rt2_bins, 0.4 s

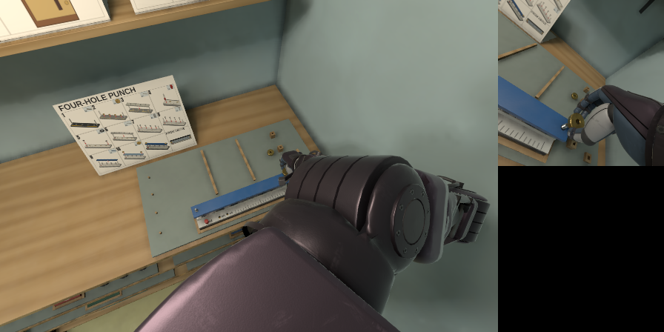R 240 -409 158, 0 0 -100, 83 -55 0, 23, tips 13 19 104, 20 54 105, 5 55 105, -8 36 47, -18 35 43. Base. Head -48 60. Camera 93 -53 828, 33 -37 -87, -75 -67 0

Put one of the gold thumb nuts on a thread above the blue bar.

0 128 128 120 128 128 128 229 128 128 128 128 128 128 128 128 128 128 128 128 128 128 128 128 128 128 128 128
